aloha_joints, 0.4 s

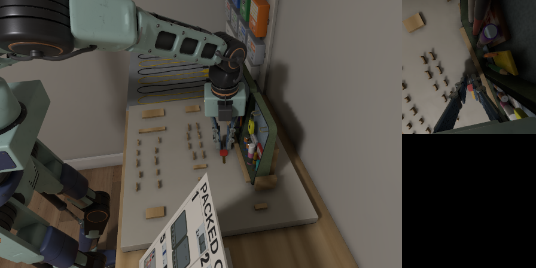R joints 41 63 57 90 -55 59 129, 583 -37 49, 1 7 -100, 99 -16 0, 16. Torso joints 409. Base. Camera 457 -605 618, 8 73 -68, 99 -15 -4
[0.724, 1.098, 0.995, 1.563, -0.961, 1.023, 2.255, 0.11, 0.409, 0.000, 0.000, 0.000]

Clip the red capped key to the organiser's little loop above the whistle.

[0.778, 1.070, 1.044, 1.578, -0.946, 1.064, 2.229, 0.26, 0.408, 0.000, 0.000, 0.000]
